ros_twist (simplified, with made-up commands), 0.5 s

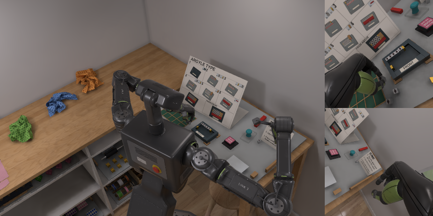R 338 -404 317, 0 0 -100, 97 25 0, 6, tips 15 32 125, 15 62 126, 6 44 74, -10 40 66, -21 39 59. L 416 119 88, -1 -1 -100, -95 31 1, 1, tips 15 -37 124, 16 -60 125, 7 -45 65, -10 -42 58, -22 -41 53. Base. Camera -663 -673 1438, 55 50 -67, 59 -80 -11

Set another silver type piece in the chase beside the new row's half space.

right_twist: {linear: {x: 0.000, y: -0.001, z: 0.000}, angular: {x: 0.00, y: 0.00, z: 0.00}}
right_gripper: {position: 0.006}
right_thumb: {thumb_x: 0.000, thumb_y: 0.000, thumb_z: 0.000}
right_index: {index_x: 0.000, index_y: 0.000, index_z: 0.000}
right_middle: {middle_x: 0.000, middle_y: 0.000, middle_z: 0.000}
right_ring: {ring_x: 0.000, ring_y: 0.000, ring_z: 0.000}
right_little: {little_x: 0.000, little_y: 0.000, little_z: 0.000}
left_twist: {linear: {x: 0.028, y: -0.103, z: -0.013}, angular: {x: -0.01, y: 0.00, z: 0.09}}
left_gripper: {position: 0.000}
left_thumb: {thumb_x: 0.000, thumb_y: 0.000, thumb_z: 0.000}
left_index: {index_x: 0.000, index_y: 0.000, index_z: 0.000}
left_middle: {middle_x: 0.000, middle_y: 0.000, middle_z: 0.000}
left_ring: {ring_x: 0.000, ring_y: 0.000, ring_z: 0.000}
left_little: {little_x: 0.000, little_y: 0.000, little_z: 0.000}
cmd_vel: {linear: {x: 0.000, y: 0.000}, angular: {z: 0.000}}
